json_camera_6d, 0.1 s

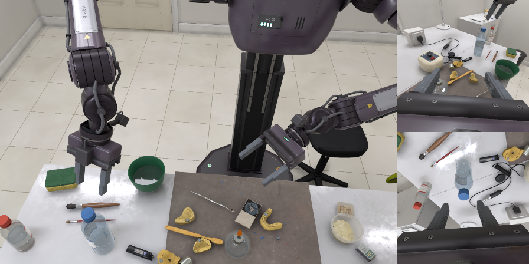R -252 122 763, -22 88 43, 90 34 -25, 55. L 146 93 839, -81 59 -6, -51 -64 57, 88. Camera 913, 0 -66 -75
{"right": {"position": [-0.252, 0.122, 0.763], "rotation": [0.370, -0.330, 0.868, 0.904, 0.345, -0.254], "gripper": 0.055}, "left": {"position": [0.146, 0.093, 0.839], "rotation": [-0.300, -0.493, -0.817, -0.506, -0.643, 0.574], "gripper": 0.088}}

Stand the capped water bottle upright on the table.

{"done": true}
